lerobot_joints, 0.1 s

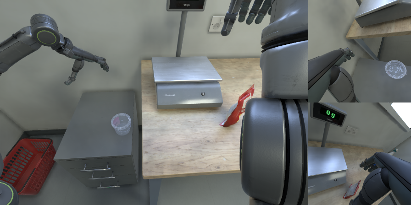R joints 122 4 33 13 -113 29, 706 76 660, 0 0 -100, 100 0 0, 114, tips 18 -13 147, 25 124 148, 5 125 149, -15 125 145, -33 123 122. L joints 29 95 109 88 -91 28, 508 569 362, -16 6 -99, -99 -7 15, 114, tips 18 44 125, 25 -154 125, 5 -155 126, -15 -155 122, -36 -149 100. Torso joints 478. Camera 293 -16 756, 54 45 -71, 66 -75 2
{"right_j1.pos": 121.6, "right_j2.pos": 4.0, "right_j3.pos": 33.4, "right_j4.pos": 12.8, "right_j5.pos": -113.1, "right_j6.pos": 29.1, "right_grip.pos": 100, "right_thumb_x.pos": 17.7, "right_thumb_y.pos": -12.7, "right_thumb_z.pos": 147.0, "right_index_x.pos": 25.1, "right_index_y.pos": 124.1, "right_index_z.pos": 148.4, "right_middle_x.pos": 4.7, "right_middle_y.pos": 124.6, "right_middle_z.pos": 149.1, "right_ring_x.pos": -14.9, "right_ring_y.pos": 125.1, "right_ring_z.pos": 144.7, "right_little_x.pos": -33.4, "right_little_y.pos": 122.9, "right_little_z.pos": 122.4, "left_j1.pos": 28.5, "left_j2.pos": 95.0, "left_j3.pos": 109.3, "left_j4.pos": 87.7, "left_j5.pos": -90.6, "left_j6.pos": 28.3, "left_grip.pos": 100, "left_thumb_x.pos": 17.6, "left_thumb_y.pos": 43.7, "left_thumb_z.pos": 125.5, "left_index_x.pos": 25.0, "left_index_y.pos": -154.3, "left_index_z.pos": 125.2, "left_middle_x.pos": 4.6, "left_middle_y.pos": -154.8, "left_middle_z.pos": 126.0, "left_ring_x.pos": -15.1, "left_ring_y.pos": -154.9, "left_ring_z.pos": 122.0, "left_little_x.pos": -36.4, "left_little_y.pos": -148.5, "left_little_z.pos": 99.5, "t1.pos": 478.4}

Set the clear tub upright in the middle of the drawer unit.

{"right_j1.pos": 121.6, "right_j2.pos": 4.0, "right_j3.pos": 33.4, "right_j4.pos": 12.8, "right_j5.pos": -113.1, "right_j6.pos": 29.1, "right_grip.pos": 100, "right_thumb_x.pos": 17.7, "right_thumb_y.pos": -12.6, "right_thumb_z.pos": 147.0, "right_index_x.pos": 25.1, "right_index_y.pos": 124.1, "right_index_z.pos": 148.4, "right_middle_x.pos": 4.7, "right_middle_y.pos": 124.6, "right_middle_z.pos": 149.1, "right_ring_x.pos": -14.9, "right_ring_y.pos": 125.1, "right_ring_z.pos": 144.7, "right_little_x.pos": -33.4, "right_little_y.pos": 122.9, "right_little_z.pos": 122.4, "left_j1.pos": 27.0, "left_j2.pos": 87.4, "left_j3.pos": 113.8, "left_j4.pos": 78.9, "left_j5.pos": -93.0, "left_j6.pos": 32.6, "left_grip.pos": 100, "left_thumb_x.pos": 17.3, "left_thumb_y.pos": 43.5, "left_thumb_z.pos": 125.7, "left_index_x.pos": 24.9, "left_index_y.pos": -153.9, "left_index_z.pos": 125.5, "left_middle_x.pos": 4.7, "left_middle_y.pos": -154.8, "left_middle_z.pos": 125.9, "left_ring_x.pos": -15.0, "left_ring_y.pos": -155.0, "left_ring_z.pos": 121.9, "left_little_x.pos": -36.6, "left_little_y.pos": -149.7, "left_little_z.pos": 98.5, "t1.pos": 478.4}
